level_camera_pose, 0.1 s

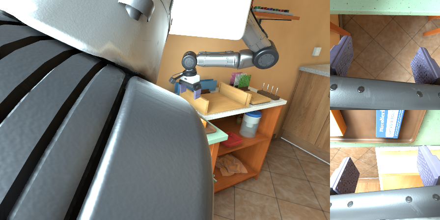R 152 340 968, 13 99 10, -61 0 80, 94. L -176 363 412, -19 76 62, 95 0 30, 94. Base. Camera 485, 3 42 91, 100 -6 0
R538585492513599510439500580094 L456591353481576562595500530094 B500500500

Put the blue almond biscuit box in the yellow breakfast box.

R538585492514599510439500580094 B518518451
